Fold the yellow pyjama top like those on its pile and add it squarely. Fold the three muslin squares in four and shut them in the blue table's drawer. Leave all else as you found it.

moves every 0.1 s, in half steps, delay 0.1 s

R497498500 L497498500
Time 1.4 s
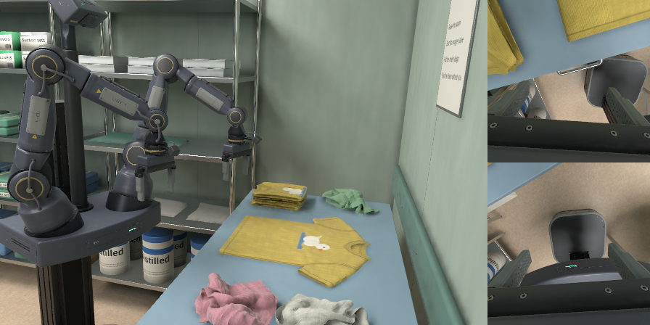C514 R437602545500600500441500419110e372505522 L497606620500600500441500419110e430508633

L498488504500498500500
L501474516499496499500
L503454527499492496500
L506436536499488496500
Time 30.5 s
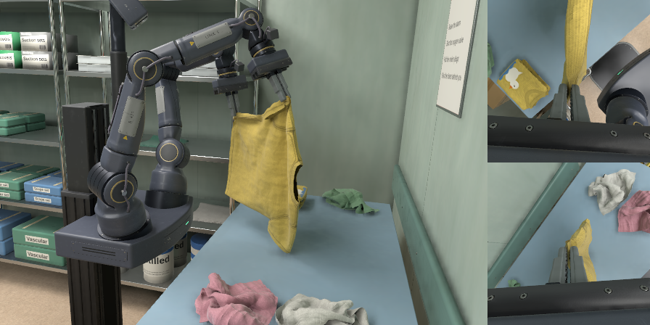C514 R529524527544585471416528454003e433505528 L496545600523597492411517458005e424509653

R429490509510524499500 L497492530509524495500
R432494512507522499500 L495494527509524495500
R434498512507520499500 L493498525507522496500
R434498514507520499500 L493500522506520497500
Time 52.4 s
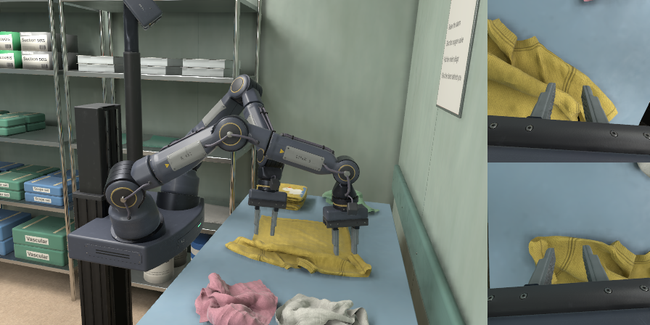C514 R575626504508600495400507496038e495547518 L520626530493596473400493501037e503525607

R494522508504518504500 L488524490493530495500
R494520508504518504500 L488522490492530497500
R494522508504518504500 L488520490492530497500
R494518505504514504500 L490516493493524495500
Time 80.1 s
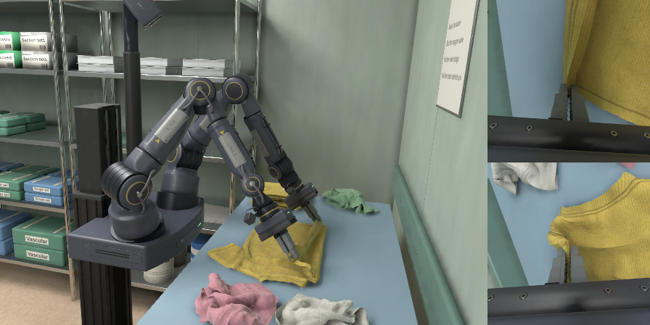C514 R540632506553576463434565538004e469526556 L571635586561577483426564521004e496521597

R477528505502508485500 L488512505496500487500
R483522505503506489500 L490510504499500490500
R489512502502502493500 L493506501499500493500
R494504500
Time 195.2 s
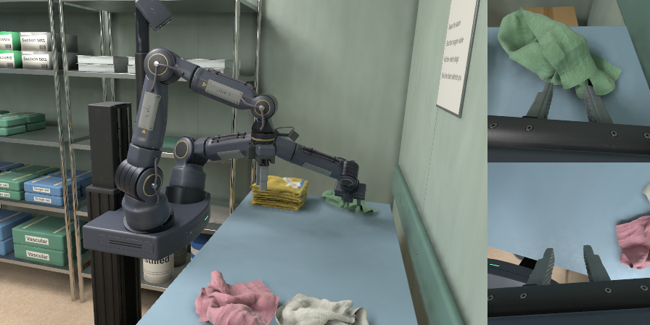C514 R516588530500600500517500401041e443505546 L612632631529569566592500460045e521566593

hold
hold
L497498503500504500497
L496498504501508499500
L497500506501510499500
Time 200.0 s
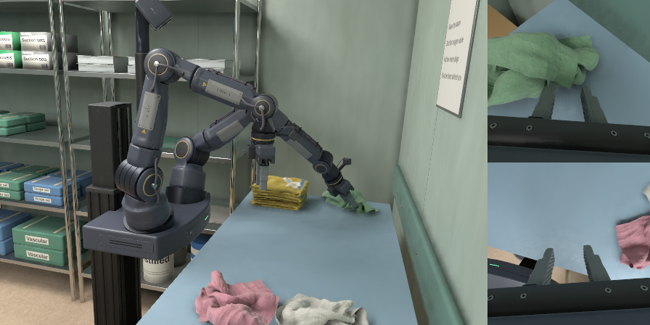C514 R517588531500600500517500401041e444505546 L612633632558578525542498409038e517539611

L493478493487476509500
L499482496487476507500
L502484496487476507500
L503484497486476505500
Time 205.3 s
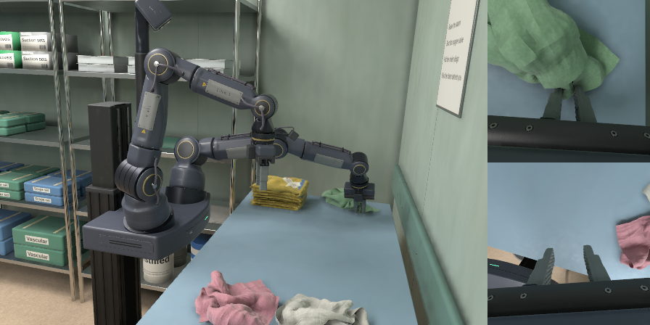C514 R516588531500600500517500401041e444505546 L622642631521592533593492464016e533572618

hold
L500502500
hold
L500504500
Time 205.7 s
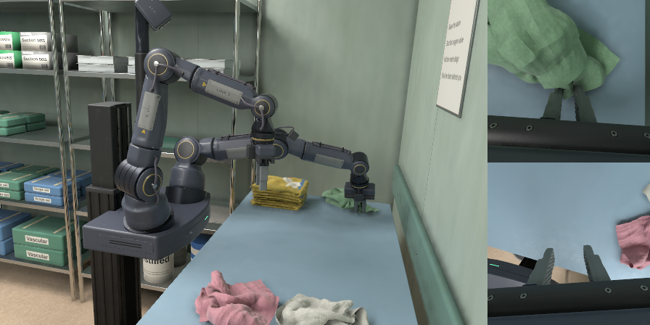C514 R516588531500600500517500401041e444505546 L622642631520592533593492464016e533572618

hold
L501504499500502497495
L501502499500502497495
hold
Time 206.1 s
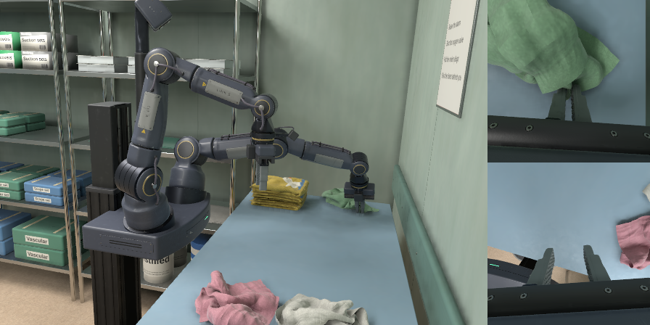C514 R516588531500600500517500401041e444505546 L622642631521592533593492464007e533572618

hold
L499504501
hold
hold
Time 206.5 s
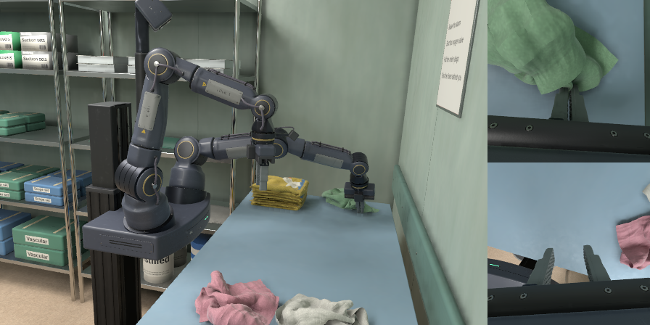C514 R516588531500600500517500401041e444505546 L622642631522592533593491464003e533571617

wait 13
L500504503
hold
hold
hold
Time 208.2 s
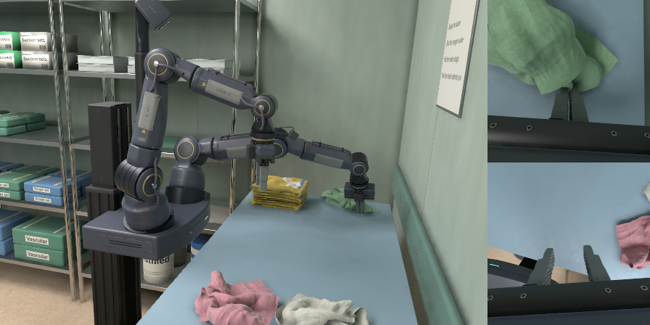C514 R516588530500600500517500401041e444505546 L622642631521592533593491464003e533571618

hold
hold
hold
hold
L499504501
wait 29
R496500498 L496492496500502500500
R493502495501498499500 L495478488497506500500
R490502493503496497500 L491458478496510498500
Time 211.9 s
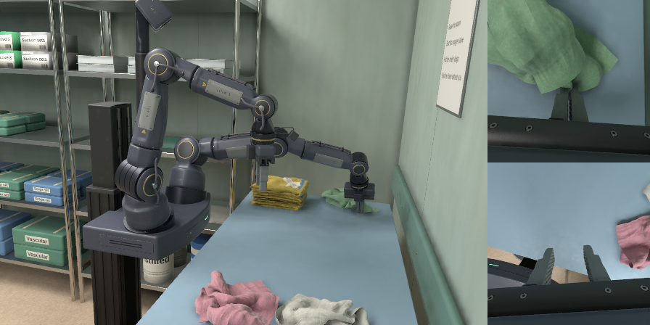C514 R516588530500600500517500401041e443505546 L622641630522592533592492462003e532571617

R486504491503494494503 L484444471496512498500
R486504488503492494500 L481438468496514498500
R488504490504492496504 L483442470497514500500
R489504491504494496500 L483444470497514500500
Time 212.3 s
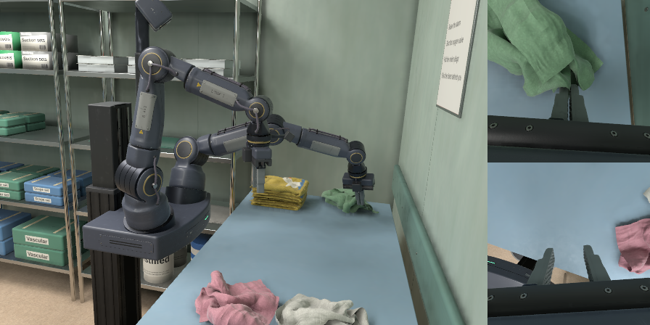C514 R514589528503600503522502402042e440504542 L619629624526593527588489454003e528559615

R488506490503494494500 L480442470496514498500
R488504490503494494500 L477442472499516499500
R489504491505494493500 L478442471499516499500
R489506491505494493500 L477444469499516499500
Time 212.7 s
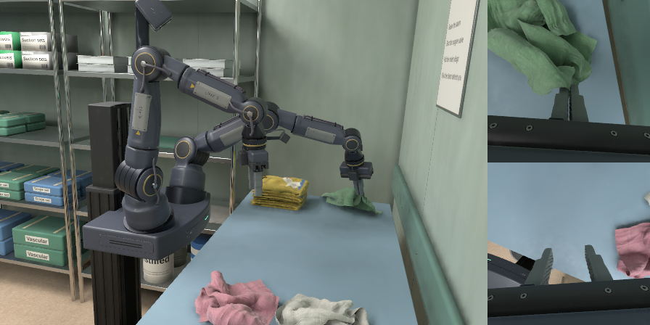C514 R512591526507600506526505404045e437503538 L615617618529593523582488444003e523547613

R489504491505496493500 L476444471499518499500
R486504491503496492500 L476442471499518499500
R488504490503494492503 L477444472500516500500
R488504490503494494500 L476444471500516500500
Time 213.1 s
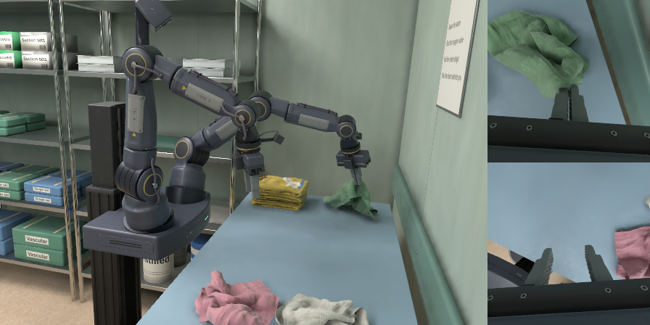C514 R510592524512599510530506405045e432503532 L611605611533593518574486434003e516537613

R489504491503494494500 L474444469499518499500
R489504491505494493500 L473444471499518499500
R489502491505496493500 L474444469499516499500
R489504491505496493500 L473446468499516499500
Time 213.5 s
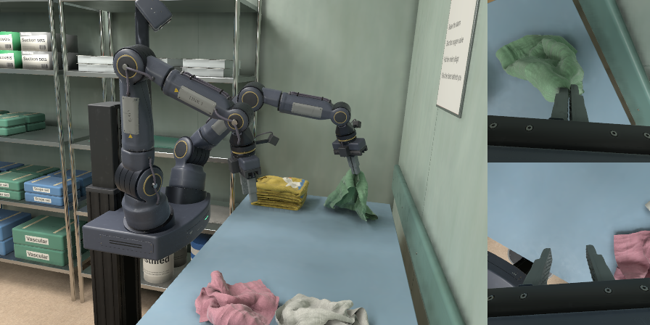C514 R508593521516598514535507407048e429503526 L606593604536593513565485425003e509529614

R490504493503494492500 L473446471499518499500
R489504494502494493500 L473448471499518499500
R489504494503494494500 L471448469499516499500
R490504493505494493500 L471448469499516499500
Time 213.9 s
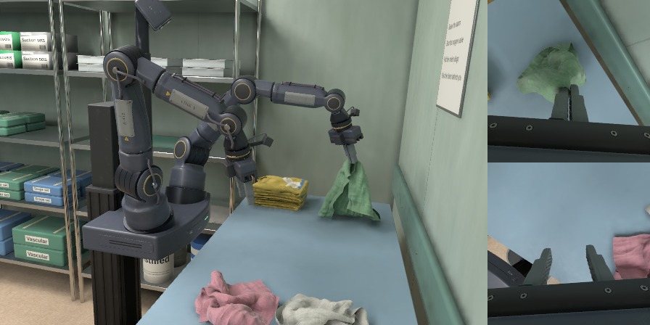C514 R506594520520596517539508408048e424505520 L600582597538592507554484418003e503523615

R490504493503496492503 L471450469499518499500
R492506494503494492500 L471450469500518497500
R492506497505494490500 L470450468500518497500
R493506495506494489500 L467452470499518496500
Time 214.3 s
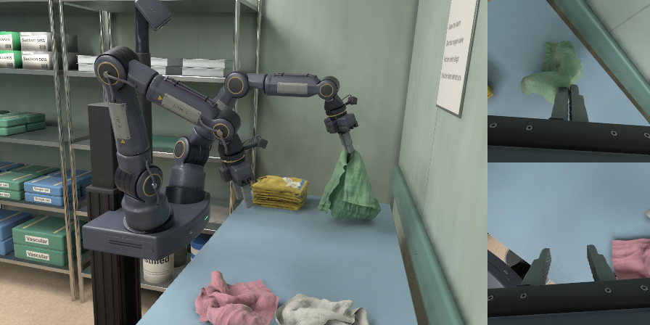C514 R505596518525595521544508410051e420506515 L594571590540591502543483411003e498519616

R493504495505492487500 L464452470499520496500
R493504495503492489500 L464452473499520496500
R492506497503492489500 L461454473499520496500
R493506495506494489500 L460454474499518496500
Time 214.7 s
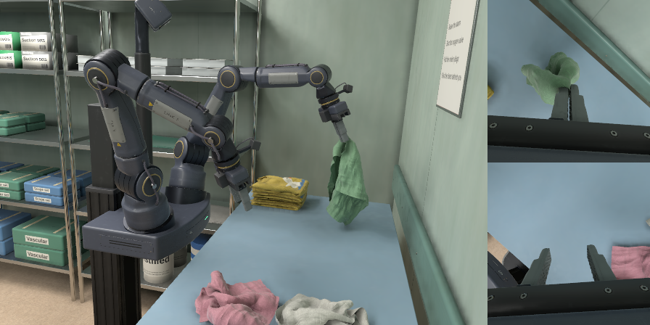C514 R504597517532591526549508413051e416508510 L587561583543590495529481406003e492514619

R492506497506494489503 L457452474499518496500
R494506497505492487500 L456454476499520496500
R494506497505492487500e484514477 L454456474499520496500
R493506498505492487500 L453456476499518496500
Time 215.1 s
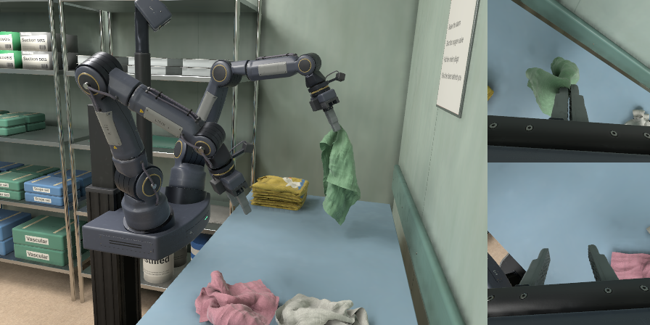C514 R503599515538587532555507416054e412511505 L578551577545589488514479403003e485510622

R493506498505492490500 L451456477499518496500
R494506497505494490500 L451458477499518496500
R496508498505494487500 L450458475499520499500
R496508498505492487500 L449458477500520497500
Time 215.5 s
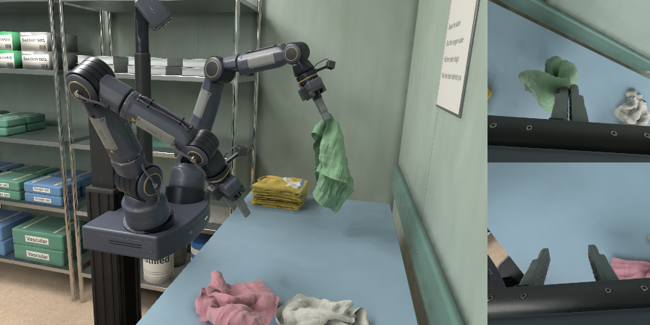C514 R502601515544581538560505420054e407516498 L567541571545587480498478402003e478507627

R496508498505492490500 L451460480499518496500
R494506500503494492500 L458468484499516496500
R496504501502496493500 L469476490499510499500
L482488495500506500500
